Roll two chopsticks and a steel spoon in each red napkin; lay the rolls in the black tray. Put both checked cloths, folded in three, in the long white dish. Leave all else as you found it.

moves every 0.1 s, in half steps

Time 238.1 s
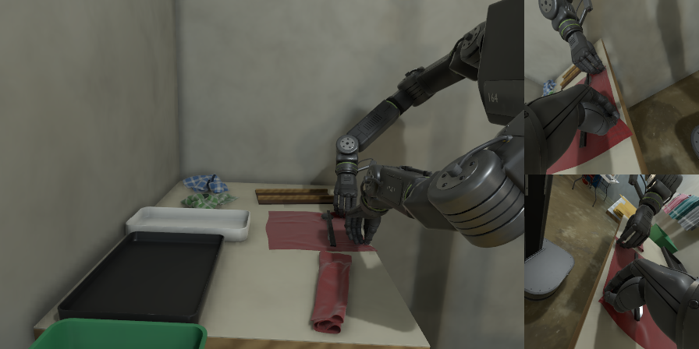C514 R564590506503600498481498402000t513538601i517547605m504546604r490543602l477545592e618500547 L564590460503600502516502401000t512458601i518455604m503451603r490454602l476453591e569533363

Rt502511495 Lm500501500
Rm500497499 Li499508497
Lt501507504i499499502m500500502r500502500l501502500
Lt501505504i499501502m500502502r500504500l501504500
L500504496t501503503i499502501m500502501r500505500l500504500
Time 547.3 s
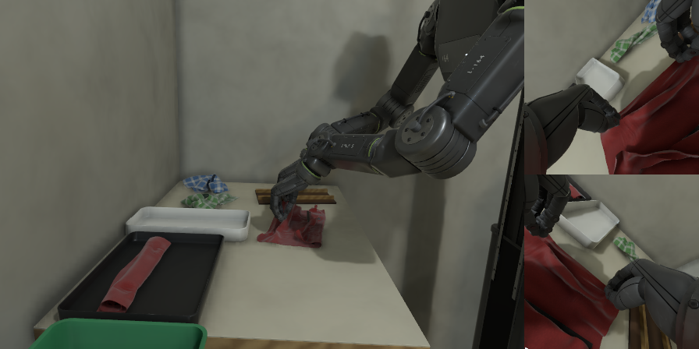C514 R520580512497600497400497507000t513542600i517548604m504547604r490544602l477545592e604518555 L515580475499600503598502481000t512462604i518456606m503458605r489458602l476456592e570522401

Lt501498499
R502498498 Lt501497499i499505498
R506496499 L502496498t501500500i500502499m500498500r500497500l500497500
R508494497 L500496498500502500500t500511501i500492501m500489501r500492500l499490501
R513490496500498502500 L498492500500504500500t500521501i501485501m500479502r500484500l500483500
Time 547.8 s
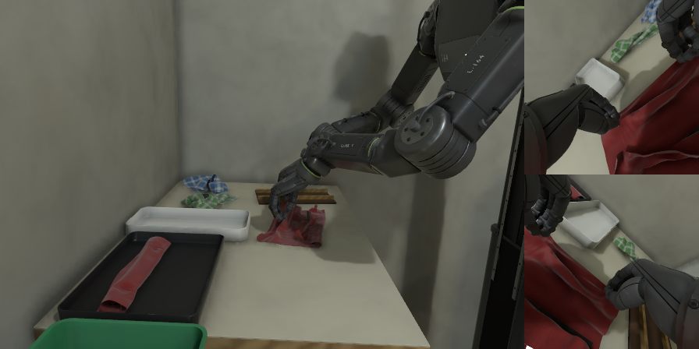C514 R521580512497600497400497507000t513542600i517548604m504547604r490544602l477545592e605518555 L515580475499600503598502480002t512466604i518452606m503452606r489453602l476450593e570522401

R517488496500498504500 L496490501500506498500t500522501i500484500m500485500r500481500
R521486496500498504500 L496488501500506498500i500487499m500488499r500486500l501491499
R523484497501498504500 L496486501500506498500l501493499
R523484495500496504500 L496486500500508498500
R523484495 L496486500
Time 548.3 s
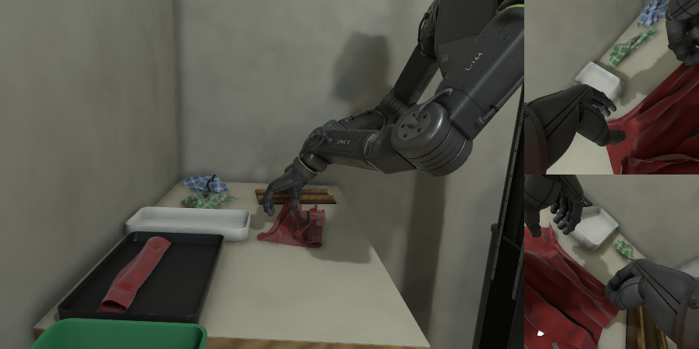C514 R525577511494600497400495505000t513542600i517548604m504547604r490544602l477545592e608517557 L514577476500600503597500475036t512485605i518436606m503436605r489436602l477435592e568520400

R521486496500498502500 L496490500500506500500
R517488496502498502500 L496490500500506500500
R512492497
hold
hold
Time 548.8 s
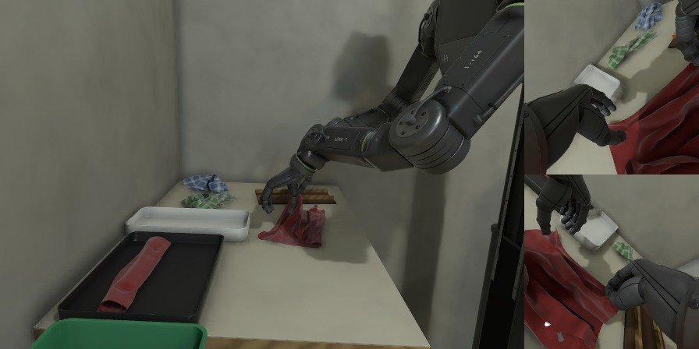C514 R527575511493600497400493504000t513542600i517548604m504547604r490544602l477545592e611516559 L513576476501600503596500472037t512485605i518436606m503436605r489436602l477434591e567519400

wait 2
L500500498500502500500t500495500i499505500m500504500r500504500l500505500
L500504498500506500500t501494499i499503499m500501500
L500508496500510500500t501487498i500506499m501503500r500504500
L501512494502514500500t500499500i500501500m500501500
L501516494502516500500t500494499i500504500m500503500
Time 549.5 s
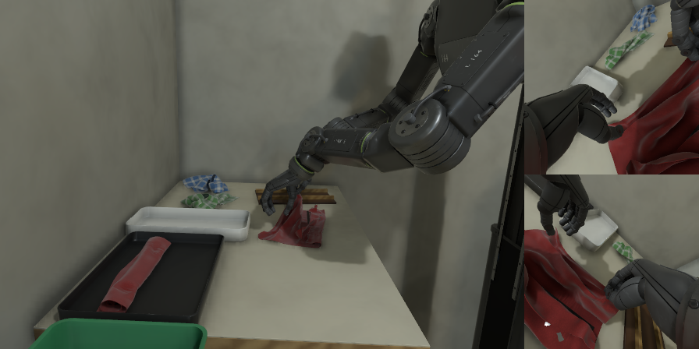C514 R527575511493600497400493504000t513542600i517548604m504547604r490544602l477545592e611516559 L513578476501600503594500466024t513477604i518441605m503439605r489441602l477439591e567519399

L501520494502516500500t500504501i500500501
L500528496500514500500
L500534496500512500500i500499500
L500540496
L500540496
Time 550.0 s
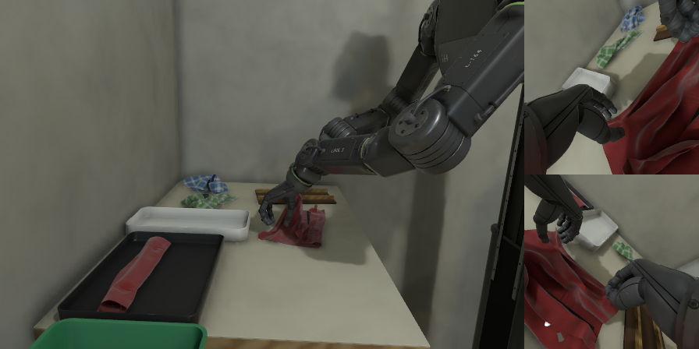C514 R527575511493600497400493504000t513542600i517548604m504547604r490544602l477545592e611516559 L512585475501600503591500458026t513480605i518442605m503441605r489441602l477439591e567519399

L502534496
L502526498
L502516498
hold
hold
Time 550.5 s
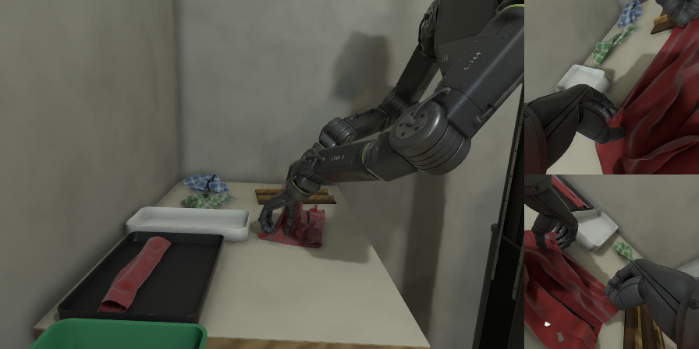C514 R527575511493600497400493504000t513542600i517548604m504547604r490544602l477545592e611516559 L512589475501600504591500458026t513480605i518442605m503441605r489441602l477439591e568520401

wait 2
L502500498
L502502498
L502504498
L502506498
L502506498
